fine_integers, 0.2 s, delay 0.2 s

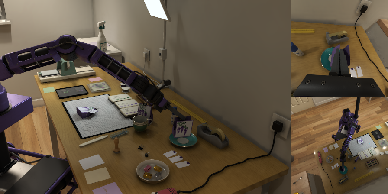R 815 255 132, 73 26 -63, 47 -86 19, 1. Camera 976 -808 710, -27 87 -41, 95 30 1
81550,25533,13167,-26834,-8085,-13314,74

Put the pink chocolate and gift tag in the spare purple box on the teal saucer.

82101,26158,11688,-26639,-8140,-13533,314
